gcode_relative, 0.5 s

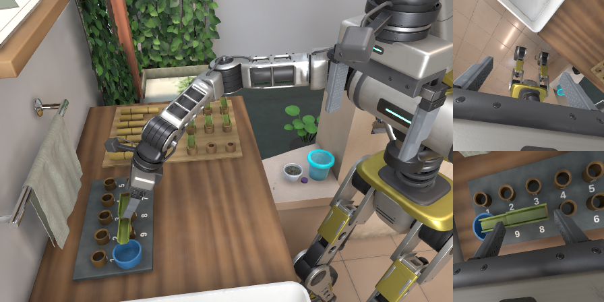R 627 -306 104, 43 -18 -88, -40 -92 0, 81. L 389 109 480, 0 0 -100, 0 -100 0, 110. Base. Camera 737 333 748, -40 -66 -64, -85 53 -2

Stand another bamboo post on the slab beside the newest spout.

T1 G91 G1 X-60.1 Y-64.0 Z34.9 A-1.5 B-4.2 C-0.2 S65.8
